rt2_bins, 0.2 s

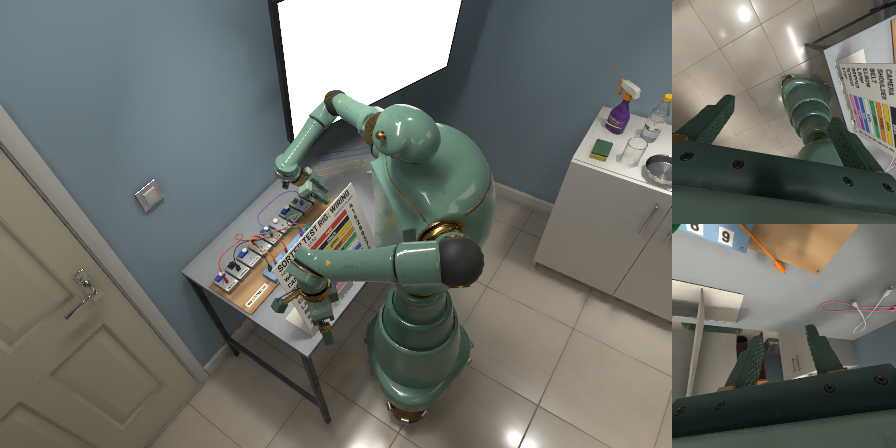R 232 -396 169, -59 14 -79, -24 -97 0, 50. L 378 288 500, 0 0 -100, 0 -100 0, 110. Base. Camera 396 842 1487, -10 -63 -77, -96 26 -10

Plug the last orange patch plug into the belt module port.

0 123 128 93 129 133 150 139 128 128 128 128 128 128 0 128 128 128
